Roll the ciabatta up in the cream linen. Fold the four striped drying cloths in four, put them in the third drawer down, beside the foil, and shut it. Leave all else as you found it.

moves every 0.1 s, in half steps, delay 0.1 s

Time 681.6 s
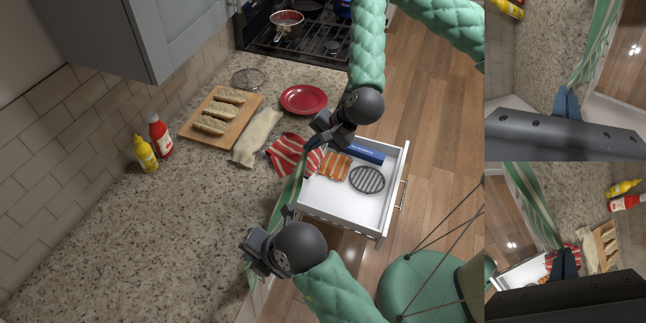C549 R528666404448584518429446545002e595590511 L485667325456584531574554460002e586647211

R491540510494498487500 L491538503493500489500
R486542512492498485500 L488540505492500487500
R483540513492498485500 L486540504490500484500
R481534515494498487500e492530506 L483534507492498487500
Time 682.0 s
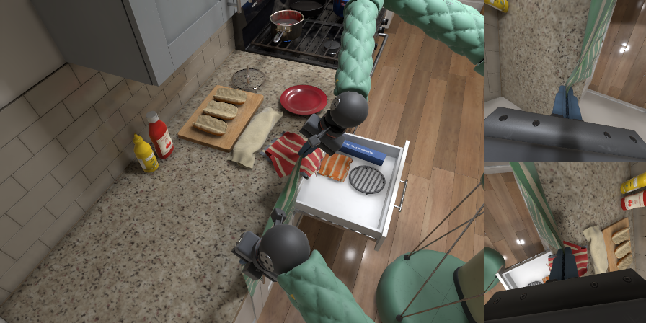C549 R524676406457589513423457547002e594597514 L481676325464590526579544456002e582649216

R478530516493498489500 L481528513493500489500
R473524519493500489500 L476524517495500490500
R468522521494500492500 L470522522495500490500
R464522522496498492500 L464520522494500492500e457502556
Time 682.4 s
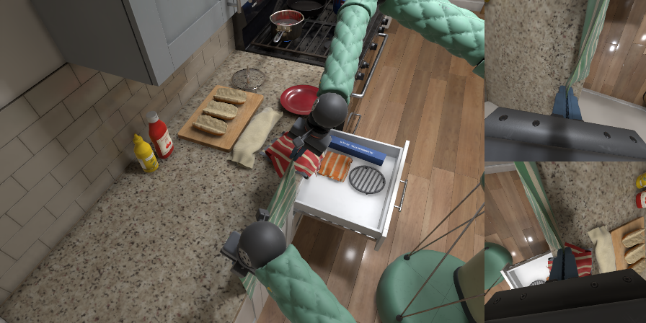C549 R518682410464593509420465548002e594602515 L475683328472593522582535455002e575650224

R463520524496498492500 L461518523494500492500e459500556
R463518524494498492500 L460518525494500492500
R464518522494500492500 L463518524496498492500
R465520523496500494500e484522491 L465518523496498494500
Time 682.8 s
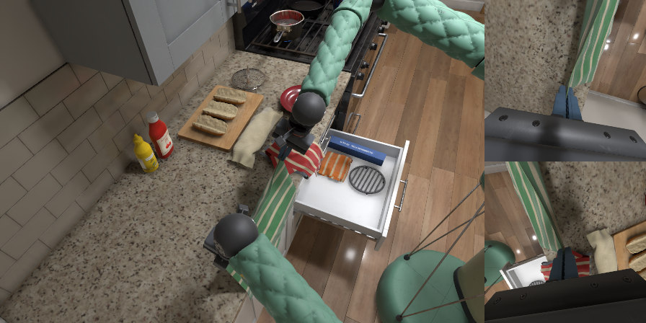C549 R509687415470595505417472549002e593607516 L466688333478596518584528454002e568650234

R464520520497500495500 L464520520497500495500
R466520521497500495500 L466520521497500497500
R466520521 L466520521497500497500
R464520522499498497500 L464520522497500497500
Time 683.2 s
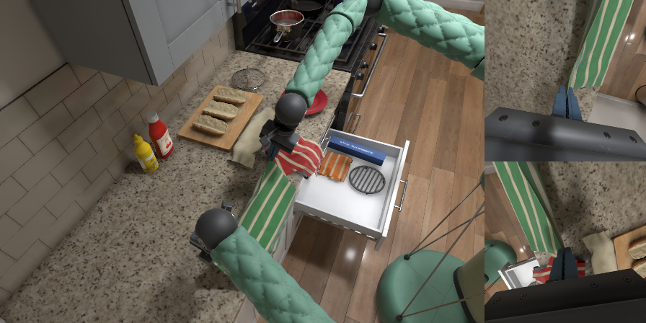C549 R501692420474596503416476549002e591611516 L458693338481597516585524453002e562651244

R464520520497498497500 L464520520499500497500
R464522520497500497500 L464520520499500497500
R464520520499500497500e479522481 L464520520497500497500
R466522521499500497500e478522478 L466520521
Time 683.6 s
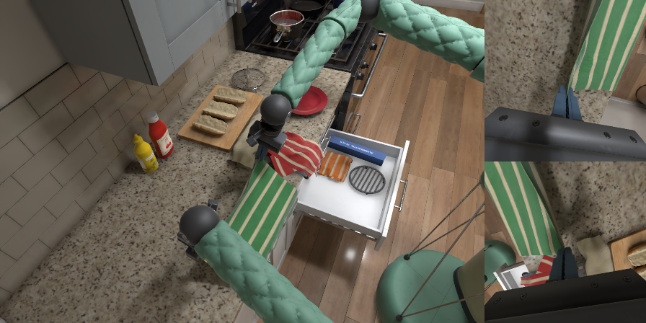C549 R492698425477597501415479549002e589615515 L449698343484598515586521453002e558652255

R467520519499500497500e479526481 L467520519498500499500
R464520520e476528478 L465520518
R462520519498500499500 L464520522499500497500
R464524520499500497500 L464522520
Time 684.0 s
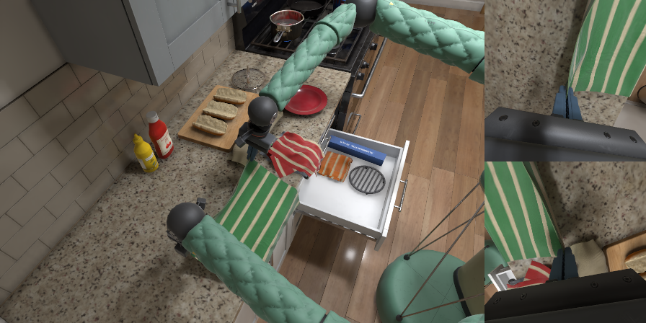C549 R484703429478598500415481549002e587618513 L441704347486598514586519452002e554654266

R466524521 L466522521
R467520519 L467520519498498499500
R470518516500500500500 L470518516e480502588
R477512512 L477512512500500500500
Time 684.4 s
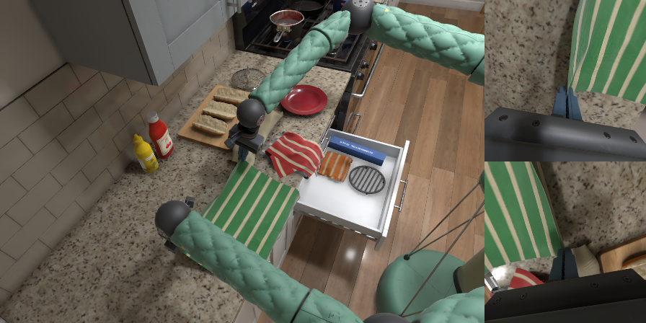C549 R476709434479598500415482549002e585623511 L433709352487598513586517453002e550654279

R487506508498500499500 L486506506500500500500
R495502503 L497502503
hold
L503496497
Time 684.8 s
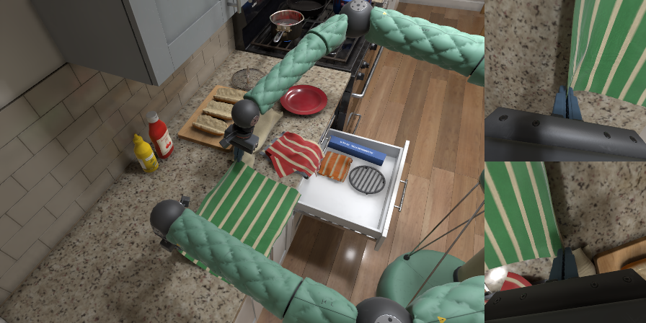C549 R474710435480598499415483549002e584624510 L431711353487598513586517453002e550654282

hold
hold
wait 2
R501496496
R502496494
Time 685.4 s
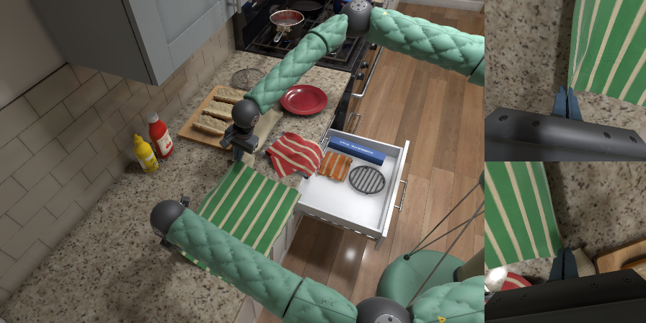C549 R473710435480598499415483549002e584624510 L431711353487598513586517453002e550654282

hold
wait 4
R501496498
R498496499 L506496496
R494496500 L506496494
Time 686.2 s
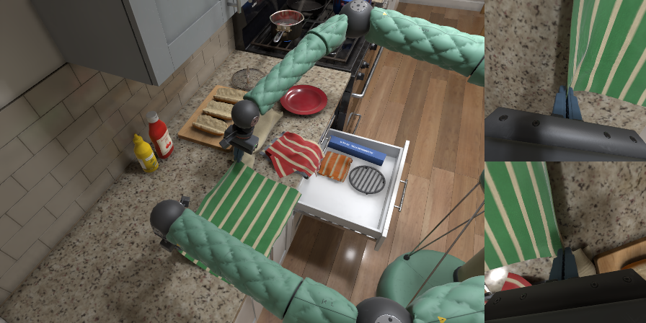C549 R473710434480598499415483549002e584624510 L431711353487598513586517453002e550654282

R492496499 L507498492
R492496499e478508472 L509498492
R491496501e478508472 L509496492
R492494499e482516477
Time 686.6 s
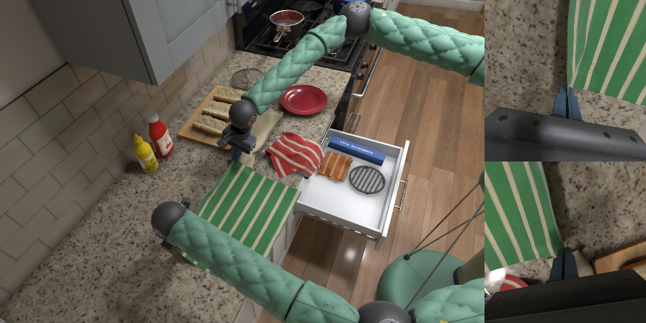C549 R471710435480598499415483549002e583624508 L432711352487598513586517453002e550655280

R496496499 L506496496
hold
hold
hold
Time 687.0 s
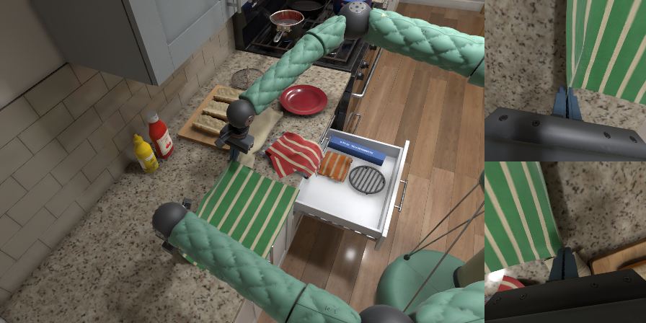C549 R470710435480598499415483549002e582624508 L432711352487598513586517453002e550655279

R503496499
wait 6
R510496495 L505496497
R519494493502500501500 L508494496
R528492490 L514492494502500501500
R536492486502500501500 L519492493
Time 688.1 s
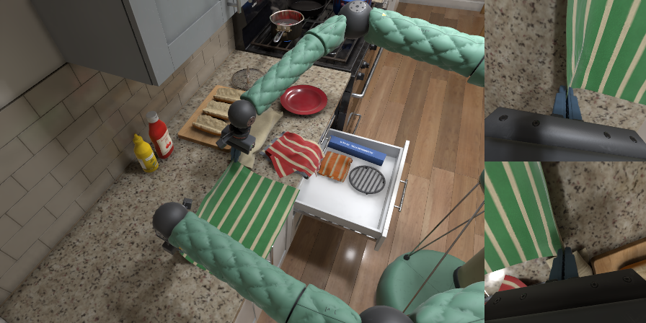C549 R472710435479598500415482549002e583623509 L433710351487598513586518453002e551655277

R542492482501500503500 L520494490501500503500
R542492482e499498497 L523494488501502503500
R542494482502500501500 L527494488
R540494479503500503500 L528496486504500501500
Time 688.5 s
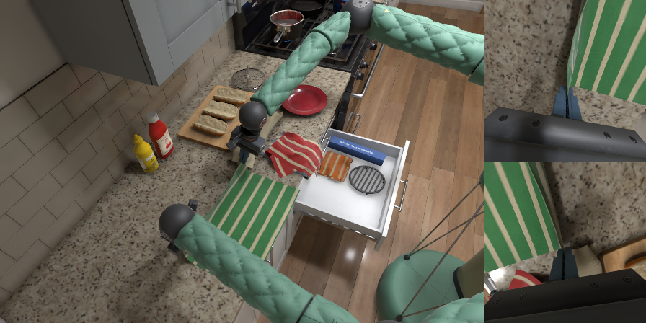C549 R480709431478597500415480549002e586621512 L437709349485598514586520452002e553656270

R540498479504500506500 L530496484504500506500
R538496479506500508500 L531496483505500510500
R538496479505500510500 L535496482507500511500e517512459
R538494479505502512500 L538496479507500511500
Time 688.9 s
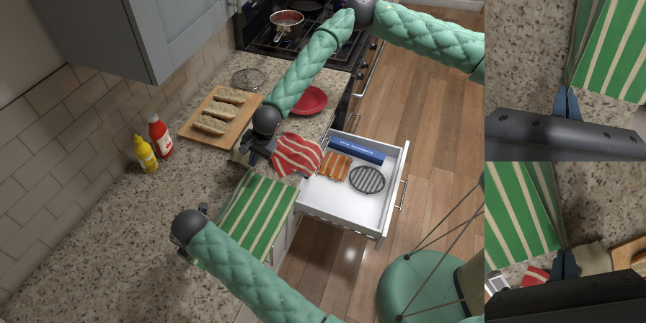C549 R489709426471596505417473548002e588619514 L445709346479596518584527453002e557658257

R540496479506502513500 L541494477507500511500
R540498479507502511500e490496486 L543496478507500511500
R538498481507502511500 L540498479508500513500
R536498480508500513500 L536500478508500515500
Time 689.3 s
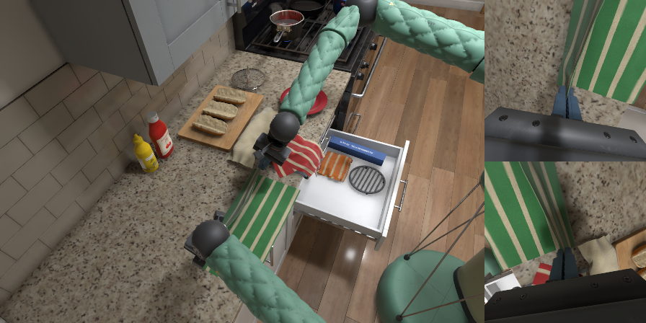C549 R497708422464593509420464548002e589616514 L452709342472593522582535455002e564660243

R536502480508502515500 L536502480508500515500
R535504482508502515500 L535504482508500515500
R537506482510502516500 L537506482510500516500
R537508482509502518500e481508479 L537508482510500516500
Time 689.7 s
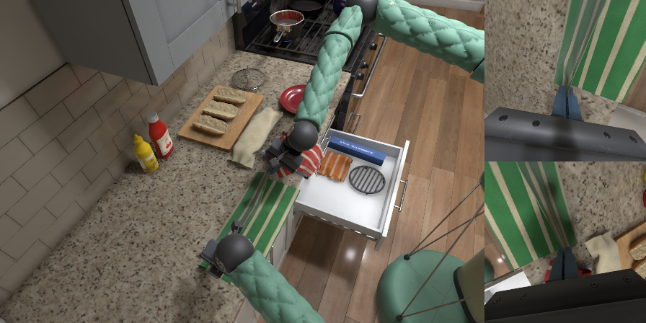C549 R504710418454588515425453546002e588616513 L460710337461588527577548457002e573664231

R535512482509502518500e480506477 L535512482510502516500
R535512484510502516500 L535512484510502516500
R535514484510502516500 L533514483509500518500
R532514485509502518500 L532512485509500518500
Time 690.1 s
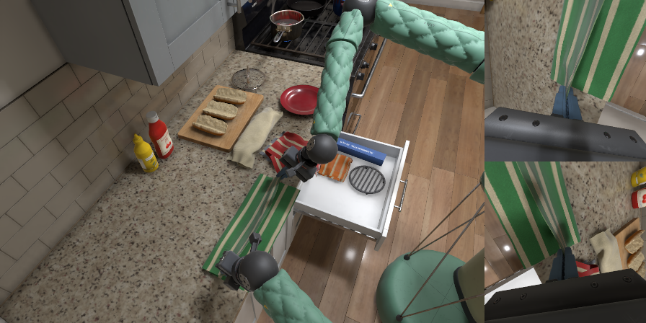C549 R512713414443579522433439543002e585617509 L468714333450579534569561461002e582669221

R531518487509502518500 L531516487509500518500e532520472
R527516488508502515500 L527516488508500515500
R521514492507502511500 L522512490507500511500
R516510495504502508500 L516508497506500508500
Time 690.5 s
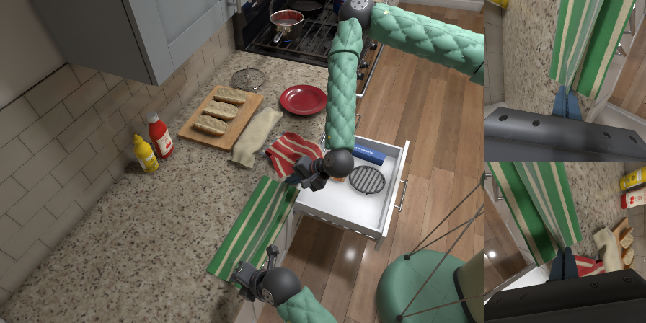C549 R517716411435571527440431541002e581620505 L473717330442572538563569465002e589672214

R509504499503500505500 L509502499
hold
hold
hold
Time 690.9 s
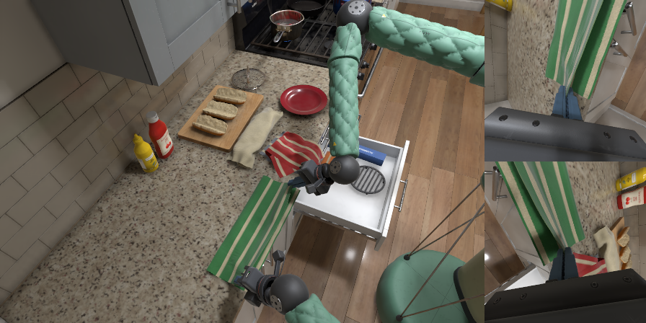C549 R519718410434569529442428539002e580621504 L474718329440570540561572466002e591673212

hold
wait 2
R503498505
hold
hold
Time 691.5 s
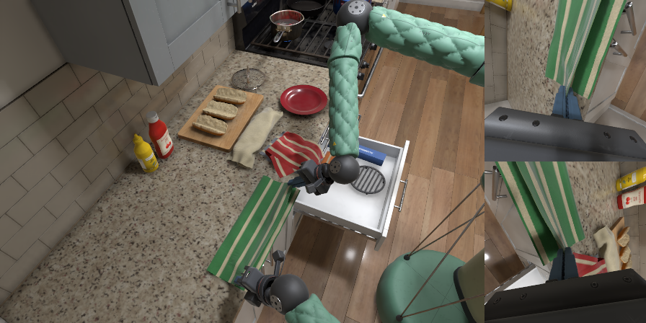C549 R519718410434569529442428539002e580621504 L474718329440570540561572466002e591673212

hold
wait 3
R501508504503502505500 L501506504502500507500
R500516506505502512500 L500516506505500512500
R501520504504502514500e485520482 L498520506506500514500
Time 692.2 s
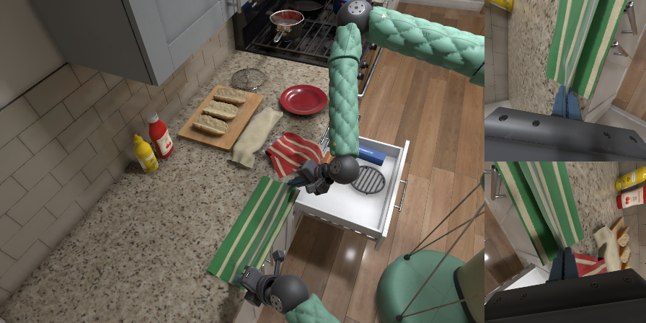C549 R519719411432567530444427539002e579623503 L474720330438568540559574467002e592675212

R501516504505502512500 L500516506506500513500
R501508503504502508500 L503506505506500508500
R503502503 L503500503
hold
